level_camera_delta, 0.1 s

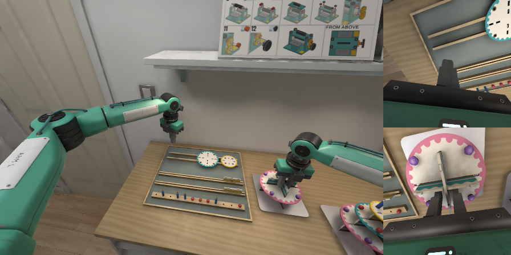R 372 520 365, 0 100 0, 99 0 -15, 20. L -94 466 582, 1 100 -1, 81 -1 -59, 0. Base. Camera 615, 0 55 83, 100 0 0

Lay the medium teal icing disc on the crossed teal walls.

R496476503501502500500 L526498512504504495501 B500500500
